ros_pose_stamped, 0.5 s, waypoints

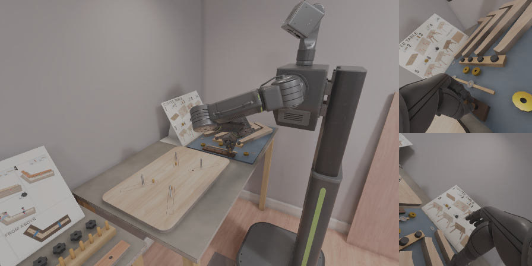R 419 -282 188, 49 15 -86, 82 25 52, 81, tips 13 -10 103, 18 89 104, 3 90 105, -11 90 102, -24 88 86. L 354 -42 53, 0 -1 -100, -88 48 0, 1, tips 13 -32 104, 20 -44 105, 4 -47 105, -8 -34 50, -17 -33 45. Base. Camera -43 958 605, 47 -79 -39, -86 -51 -1
right_pose: {position: {x: 0.4191, y: -0.2817, z: 0.1885}, orientation: {x: 0.573, y: 0.774, z: 0.217, w: 0.159}}
right_gripper: {position: 0.0806}
right_thumb: {thumb_x: 0.0125, thumb_y: -0.0104, thumb_z: 0.1033}
right_index: {index_x: 0.0177, index_y: 0.0890, index_z: 0.1043}
right_middle: {middle_x: 0.0033, middle_y: 0.0897, middle_z: 0.1053}
right_ring: {ring_x: -0.0105, ring_y: 0.0900, ring_z: 0.1022}
right_little: {little_x: -0.0237, little_y: 0.0879, little_z: 0.0857}
left_pose: {position: {x: 0.3539, y: -0.0425, z: 0.0535}, orientation: {x: 0.508, y: -0.861, z: 0.004, w: 0.002}}
left_gripper: {position: 0.0006}
left_thumb: {thumb_x: 0.0128, thumb_y: -0.0320, thumb_z: 0.1041}
left_index: {index_x: 0.0199, index_y: -0.0436, index_z: 0.1053}
left_middle: {middle_x: 0.0045, middle_y: -0.0468, middle_z: 0.1051}
left_ring: {ring_x: -0.0079, ring_y: -0.0337, ring_z: 0.0497}
left_little: {little_x: -0.0175, little_y: -0.0329, little_z: 0.0445}
base: {forward: 0.0000, left: 0.0000, turn_left: 0.000}

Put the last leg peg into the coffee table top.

right_pose: {position: {x: 0.4190, y: -0.2814, z: 0.1887}, orientation: {x: 0.574, y: 0.774, z: 0.217, w: 0.159}}
right_index: {index_x: 0.0178, index_y: 0.0890, index_z: 0.1043}
right_middle: {middle_x: 0.0033, middle_y: 0.0896, middle_z: 0.1053}
right_ring: {ring_x: -0.0106, ring_y: 0.0899, ring_z: 0.1022}
left_pose: {position: {x: 0.3928, y: 0.0563, z: 0.1087}, orientation: {x: 0.517, y: -0.856, z: -0.001, w: 0.002}}
left_gripper: {position: 0.0000}
left_thumb: {thumb_x: 0.0137, thumb_y: -0.0396, thumb_z: 0.1011}
left_index: {index_x: 0.0189, index_y: -0.0398, index_z: 0.1042}
left_middle: {middle_x: 0.0045, middle_y: -0.0419, middle_z: 0.1034}
left_ring: {ring_x: -0.0079, ring_y: -0.0347, ring_z: 0.0479}
left_little: {little_x: -0.0175, little_y: -0.0339, little_z: 0.0437}
